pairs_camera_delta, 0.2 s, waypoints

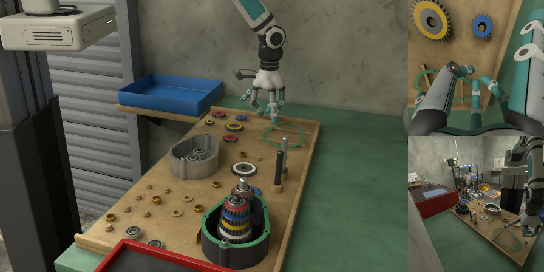R 212 -84 1256, 0 90 44, 94 -16 32, 19, tips 0 -18 146, 111 -36 131, 10 14 146, -10 14 147, -113 -36 129. Base. Camera 527, 0 -90 -43

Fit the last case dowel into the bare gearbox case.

position x=+6 y=-3 z=+0 rotation rx=+0.0 ry=+8.1 rz=+3.9 grip=+3 thumb thumb_x=+0 thumb_y=+0 thumb_z=+0 index index_x=+3 index_y=-1 index_z=-3 middle middle_x=+1 middle_y=+1 middle_z=+0 ring ring_x=-1 ring_y=+2 ring_z=+0 little little_x=+0 little_y=+0 little_z=+0 | base forward=+0 left=+0 turn_left=+0.0
